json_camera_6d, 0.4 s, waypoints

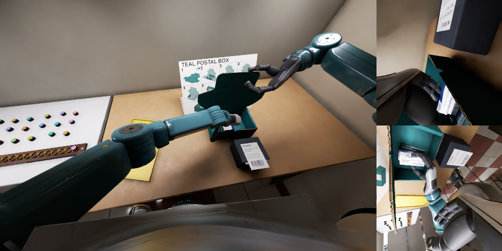R 222 -173 448, -98 -16 11, -15 99 8, 34, tips 15 22 125, 21 71 126, 4 71 125. L 203 -18 653, 1 1 100, -100 7 1, 47, tips 19 -13 125, 21 -79 125, 4 -71 124. Base. Head -6 54. Camera 1417, 0 -59 -81
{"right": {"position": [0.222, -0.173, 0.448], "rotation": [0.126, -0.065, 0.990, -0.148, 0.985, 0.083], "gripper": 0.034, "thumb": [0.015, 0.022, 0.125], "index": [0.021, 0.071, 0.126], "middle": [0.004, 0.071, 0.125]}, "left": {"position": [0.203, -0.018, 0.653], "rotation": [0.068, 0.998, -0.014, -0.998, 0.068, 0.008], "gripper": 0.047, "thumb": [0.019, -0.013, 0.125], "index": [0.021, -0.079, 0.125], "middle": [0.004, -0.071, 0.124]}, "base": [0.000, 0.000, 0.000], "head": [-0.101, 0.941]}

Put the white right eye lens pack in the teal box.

{"right": {"position": [0.222, -0.173, 0.448], "rotation": [0.126, -0.064, 0.990, -0.148, 0.985, 0.083], "gripper": 0.034, "thumb": [0.015, 0.022, 0.125], "index": [0.021, 0.071, 0.126], "middle": [0.004, 0.071, 0.125]}, "left": {"position": [0.203, -0.013, 0.659], "rotation": [0.067, 0.998, -0.015, -0.998, 0.067, 0.008], "gripper": 0.031, "thumb": [0.020, -0.027, 0.123], "index": [0.020, -0.065, 0.123], "middle": [0.004, -0.071, 0.124]}, "base": [0.000, 0.000, 0.000], "head": [-0.101, 0.941]}
